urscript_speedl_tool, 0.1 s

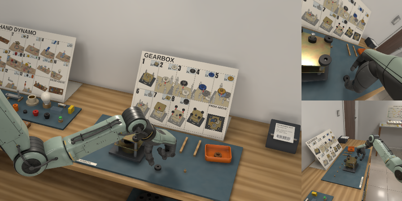R 73 1025 1244, 1 100 1, 82 -1 57, 22, tips 20 27 149, 20 85 149, 8 52 90, -13 48 79. Camera 1944, 2 53 85, 100 -4 0

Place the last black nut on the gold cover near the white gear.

speedl(in_tool([-0.010, -0.003, 0.010, 0.08, 0.03, -0.14]), a=5)
rq_move(207)
set_thumb([0.000, 0.000, 0.000])
set_index([0.000, 0.000, 0.000])
set_middle([0.000, 0.000, 0.000])
set_ring([0.000, 0.000, 0.000])
